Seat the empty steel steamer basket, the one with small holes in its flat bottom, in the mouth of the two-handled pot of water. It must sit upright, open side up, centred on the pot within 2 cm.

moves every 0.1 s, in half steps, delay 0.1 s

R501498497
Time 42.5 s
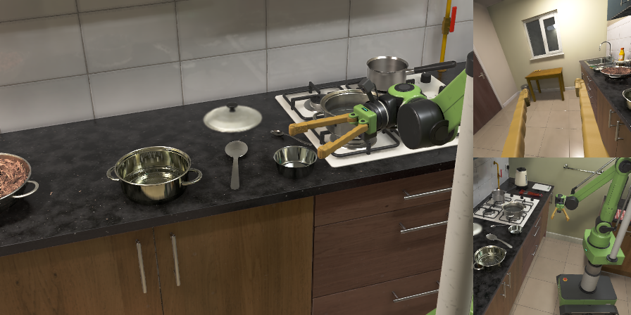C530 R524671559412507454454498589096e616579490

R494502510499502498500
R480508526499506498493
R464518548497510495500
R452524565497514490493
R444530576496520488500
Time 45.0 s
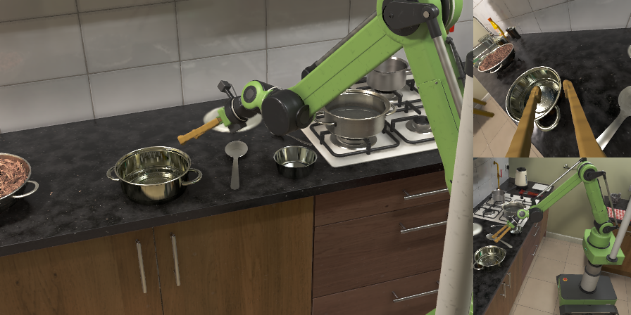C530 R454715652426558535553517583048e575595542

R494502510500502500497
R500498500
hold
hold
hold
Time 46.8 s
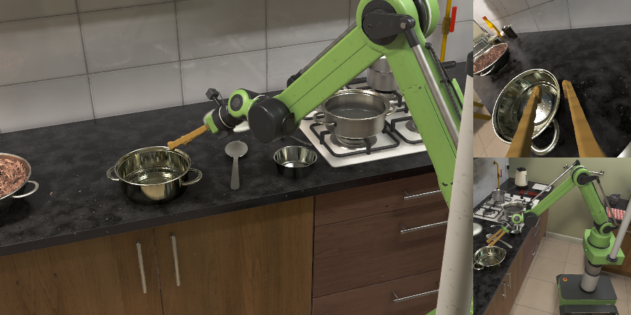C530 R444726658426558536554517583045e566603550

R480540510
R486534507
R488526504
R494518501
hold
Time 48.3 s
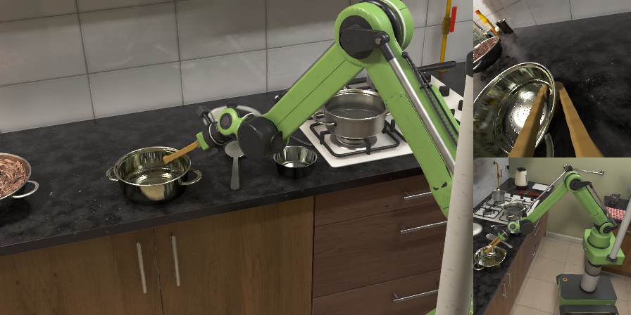C530 R440735660427558536554517583005e560610556

hold
hold
hold
R502474499
R504452500
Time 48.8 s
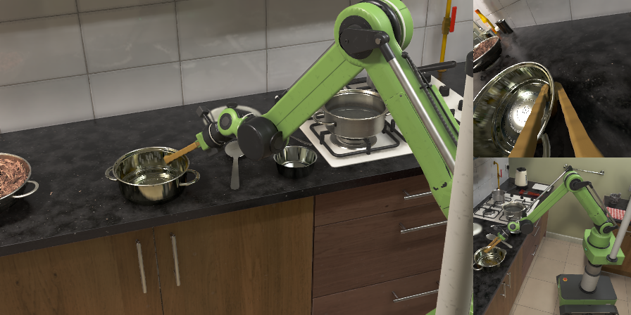C530 R440735660427558536554517583004e560609555

R512428501
R516416505
R522418507
R521432505
R513460503
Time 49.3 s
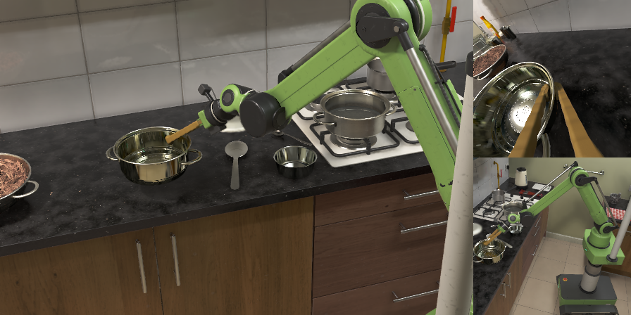C530 R444717661427558536554517583004e569601548

hold
R502496499
hold
R506494499
R522484504
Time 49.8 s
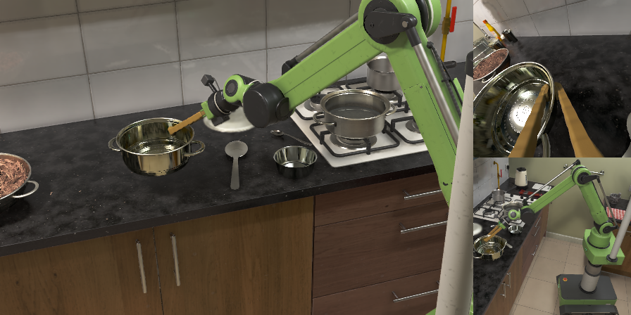C530 R445714662427558536554517583004e570600547

R547470512499502503500
R572458517497508504500
R586454523496512502500
R594454526498516501500
R599456528500518500500
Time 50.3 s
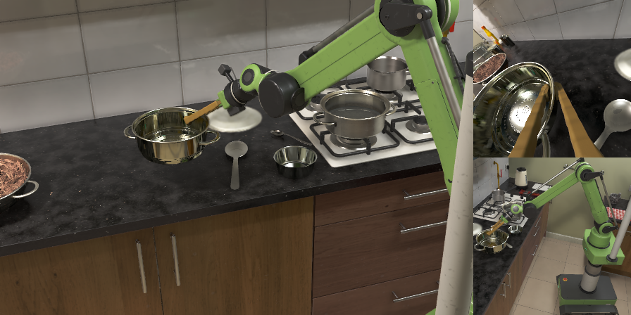C530 R461706667429558540559518579004e580593542

R602458529500520500500
R602460529500520500500
R600466530500522500500
R605470530500522500500
R607474529498524501500
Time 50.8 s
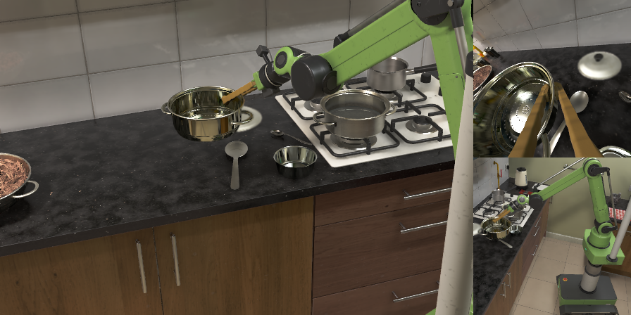C530 R488697675438558553572517567004e592587534

R605478530498524501500
R606482531500524500500
R608484530500524500500
R608488530500524500500
R608492530500522500500
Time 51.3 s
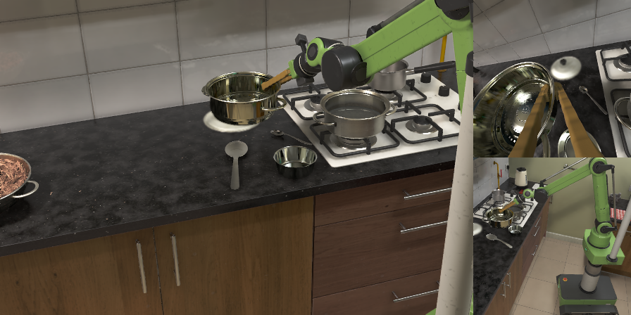C530 R516693684451558564585516550004e600584529

R609492530499520503500
R609492530499518503500
R609492530500518500500
R608492530500516500500
R599492528500514500500
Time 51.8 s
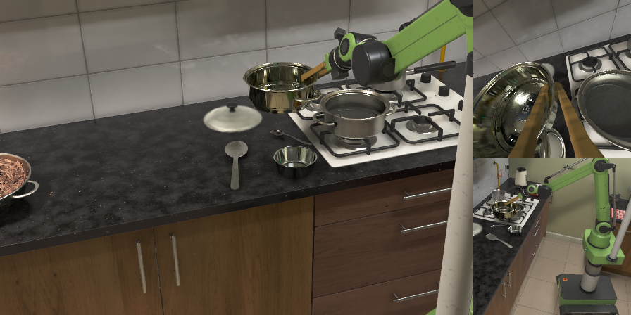C530 R548691694463559572593516534004e606583527

R588492523500512500500
R570494518
R554494513
R530496507499502503500
hold
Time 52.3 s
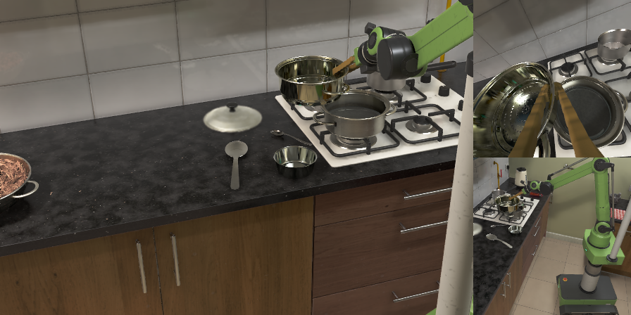C530 R565691699467559574594516529004e609583528

hold
hold
R522496504
R546498510500500500500
R565500518501500497500
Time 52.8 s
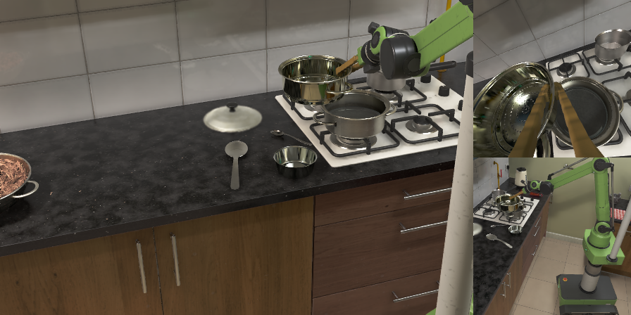C530 R569691700468559574594515529004e610584529

R575500520502500495500
R581502522504500494500
R577504519504502494500
R567510517501502493500
R558514513501500493500
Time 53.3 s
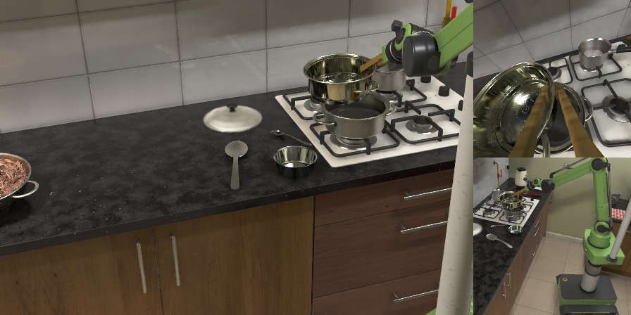C530 R587693706471559576595509529004e614585534

R546518510
R533520508502502499500
R520520503
R511516499
R507506496
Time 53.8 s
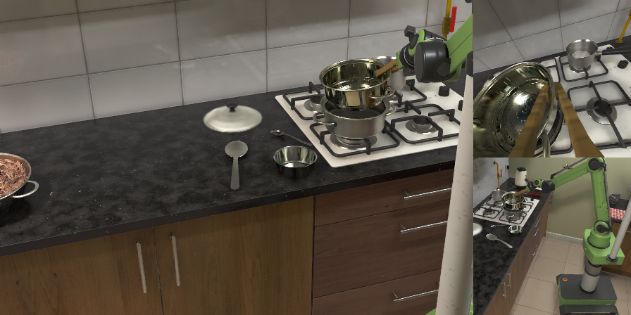C530 R596699709474559577596504529004e615587539

hold
R501496497
hold
hold
R503494496
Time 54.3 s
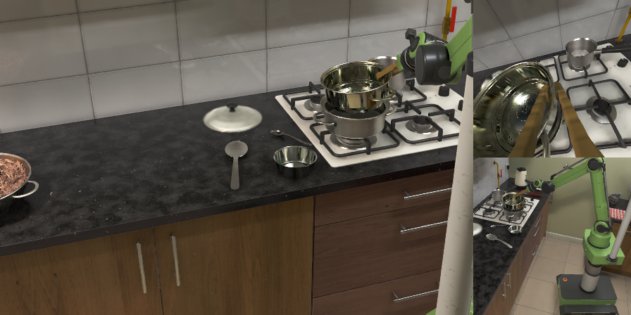C530 R596700709474559576596504529004e615587539

hold
R503494496
hold
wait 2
R503498496
R501502497
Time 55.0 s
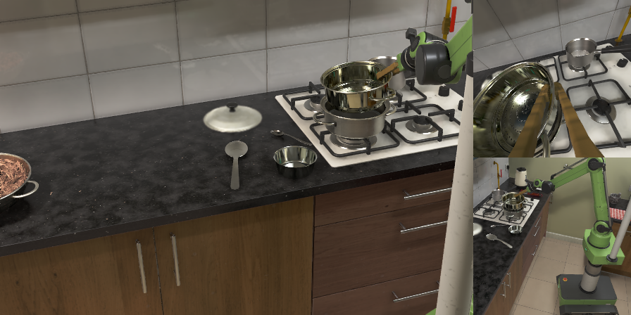C530 R596700708474559576596504529004e615587539

R501506497
R498508496
R498506496
R496506497
R495506496
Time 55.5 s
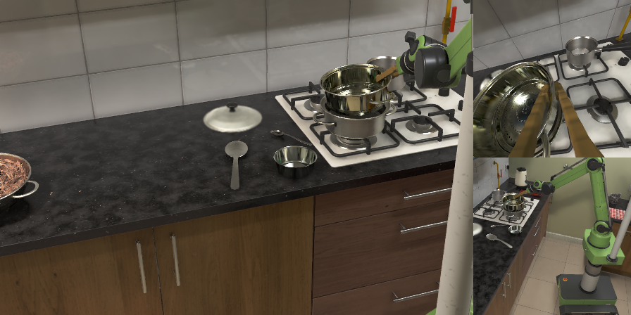C530 R596702708474559577596504529004e615588540

R500506496497498504500
R503506496496498506500
R506506499497500508500
R504506500499500507500
R504506498499500507500
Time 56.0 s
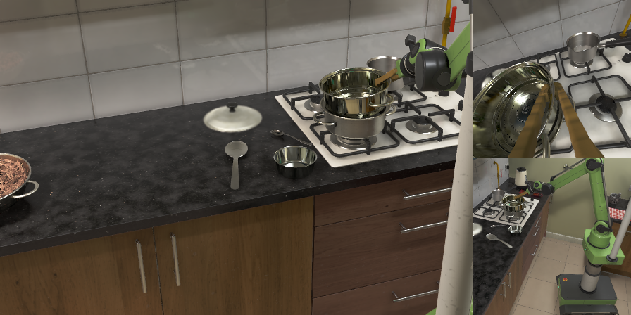C530 R595705708472559575595508529004e616588543

R504506498499500507500
R505506497498500505500
R506508499498500505500
R504508498
R504508498499500503500
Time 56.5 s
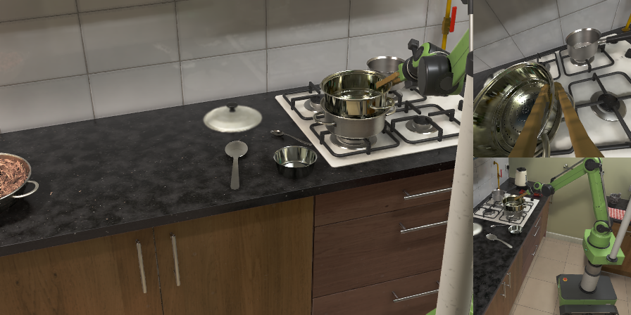C530 R596708708469559575595512529004e616590545

R504508498
R504508498
R504506498
hold
hold
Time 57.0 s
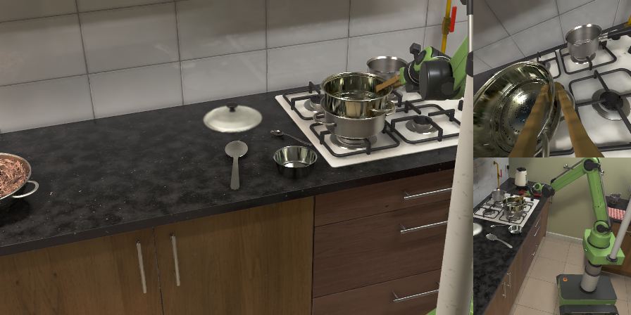C530 R596710708468558575595514529004e617590547

R502498499499500498500
hold
hold
hold
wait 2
R501498497500500496532
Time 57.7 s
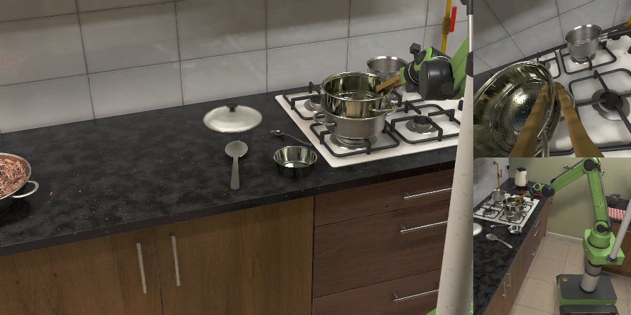C530 R596710708468558575595514529004e617590547

hold
hold
hold
hold
R502498499
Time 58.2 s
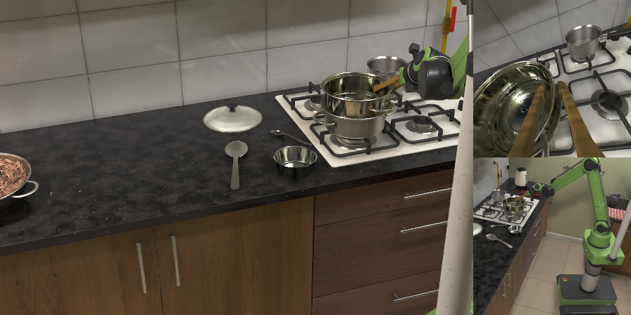C530 R596710708469559575595512529031e616590546

hold
hold
R504488494
R507470487
R511450477
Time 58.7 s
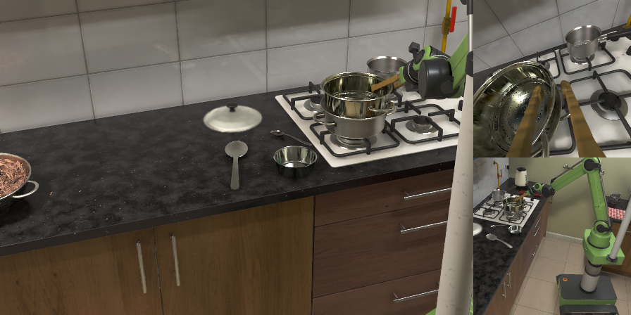C530 R597708707469559575595512529038e617589544

R512436467
R518426455500500500514
R523422448
R525424443503500501540
R523430439503500501540
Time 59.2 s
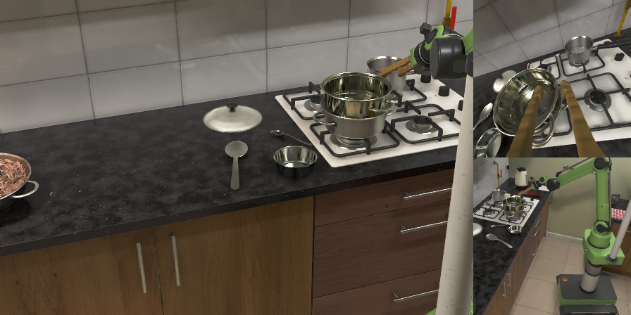C530 R601689696469559575595512529043e617582523

R523440443500500500540
R520452456500500500540
R512468471500500500537
R507484487
hold
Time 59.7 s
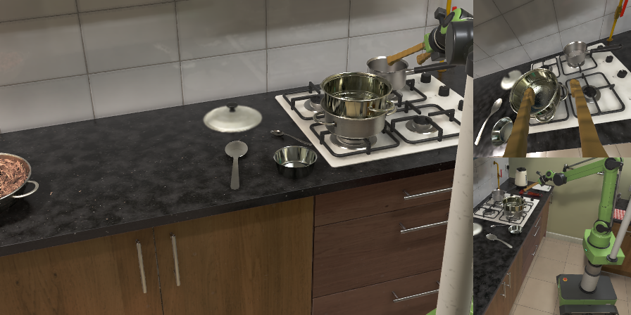C530 R605679686469559574595512529091e616579509

hold
hold
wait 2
R502500499
hold
hold
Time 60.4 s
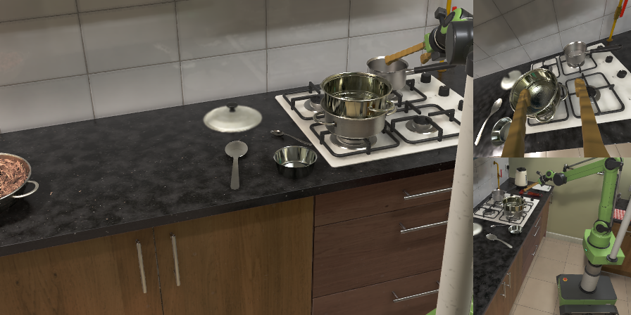C530 R605679686469559575595512529096e616579509

R503498496
hold
hold
hold
hold
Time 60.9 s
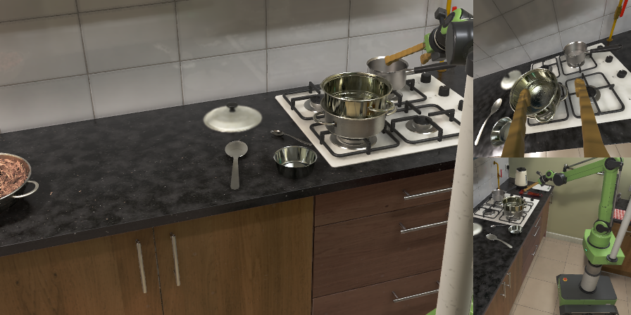C530 R605679686469559575595512529096e616579509

hold
hold
hold
hold
hold
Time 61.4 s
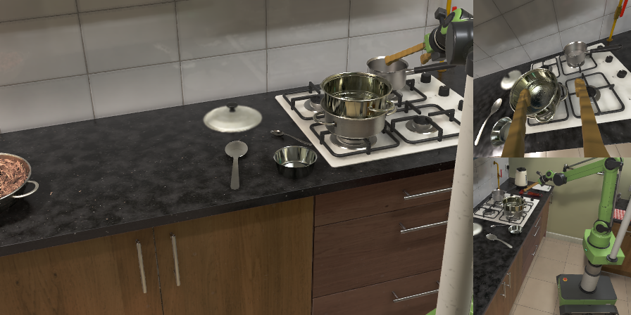C530 R605679686469559575595512529096e616579509

done
